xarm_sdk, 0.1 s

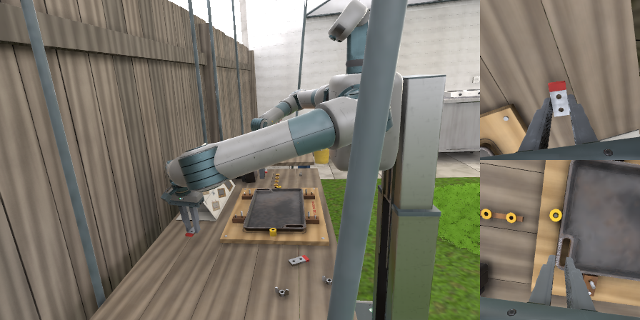R 424 -383 889, 0 0 -100, 0 100 0, 17. L 648 73 838, -3 -18 -98, 98 -19 1, 27. Base. Camera 253 1014 1372, 19 -94 -27, -98 -18 -8
right.set_servo_cartesian([424.3, -383.4, 889.4, -179.9, 0.1, -179.7])
right.set_gripper_position(115)
left.set_servo_cartesian([647.9, 72.9, 838.1, 179.5, 10.2, 78.7])
left.set_gripper_position(181)
base.move(0.0, 0.0, 0.0)

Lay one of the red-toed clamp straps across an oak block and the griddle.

right.set_servo_cartesian([424.0, -383.6, 889.2, -179.9, 0.1, -179.7])
left.set_servo_cartesian([611.3, 61.9, 884.1, 180.1, 10.3, 72.3])
left.set_gripper_position(128)
base.move(0.0, -0.1, 0.0)
